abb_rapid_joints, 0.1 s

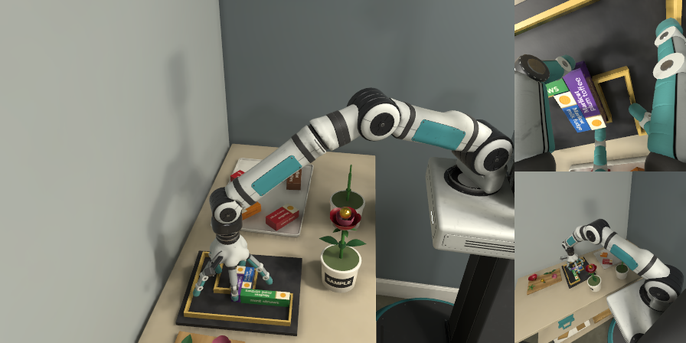R joints -26 59 64 1 56 93, 672 309 47, 0 1 -100, 40 -92 -1, 100, tips 0 -61 147, 97 -32 141, 30 42 147, -36 49 147, -97 -31 141. Torso joints 677. Base. Camera 383 1136 1001, 20 -80 -57, -97 -22 -3
MoveAbsJ [-26.5,59.3,64.2,0.9,56.2,92.6], vmax, fine, tool0;
g_MoveTo 99.9;
Set_thumb [0.0,-61.4,146.9];
Set_index [97.1,-31.8,141.4];
Set_middle [30.1,41.8,146.6];
Set_ring [-35.7,49.4,147.3];
Set_little [-96.9,-31.5,141.1];
Set_torso [677.2];
Set_base [0.0,0.0,0.0];

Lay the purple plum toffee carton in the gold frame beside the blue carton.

g_MoveTo 101.2;
Set_thumb [0.0,-61.7,146.9];
Set_index [97.0,-31.8,141.5];
Set_middle [31.1,43.3,146.6];
Set_ring [-34.9,48.9,147.3];
Set_little [-97.0,-31.4,141.0];
Set_base [0.0,0.1,0.0];
